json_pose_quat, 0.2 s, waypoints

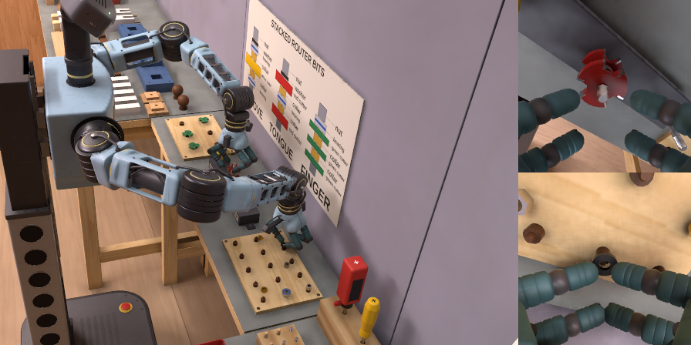R 540 -297 23, 16 7 -98, -41 91 0, 8, tips 19 -12 109, 19 12 109, -19 7 108, -19 -7 108. L 446 -41 100, -5 -9 -99, 66 -75 4, 33, tips 19 25 109, 19 -25 110, -19 -24 109, -19 24 109. Base. Camera 6 -1347 1044, 31 76 -57, 94 -32 9
{"right": {"position": [0.540, -0.297, 0.023], "rotation": [0.085, -0.209, 0.974, 0.019], "gripper": 0.008, "thumb": [0.019, -0.012, 0.109], "index": [0.019, 0.012, 0.109], "middle": [-0.019, 0.007, 0.108], "ring": [-0.019, -0.007, 0.108]}, "left": {"position": [0.446, -0.041, 0.100], "rotation": [0.035, 0.935, 0.351, -0.042], "gripper": 0.033, "thumb": [0.019, 0.025, 0.109], "index": [0.019, -0.025, 0.110], "middle": [-0.019, -0.024, 0.109], "ring": [-0.019, 0.024, 0.109]}, "base": [0.000, 0.000, 0.000]}

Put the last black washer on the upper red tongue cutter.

{"right": {"position": [0.535, -0.275, 0.050], "rotation": [0.084, -0.218, 0.972, 0.020], "gripper": 0.000, "thumb": [0.019, -0.010, 0.107], "index": [0.019, 0.009, 0.107], "middle": [-0.019, 0.005, 0.108], "ring": [-0.019, -0.006, 0.107]}, "left": {"position": [0.444, -0.028, 0.123], "rotation": [0.036, 0.928, 0.367, -0.043], "gripper": 0.034, "index": [0.019, -0.025, 0.109]}}
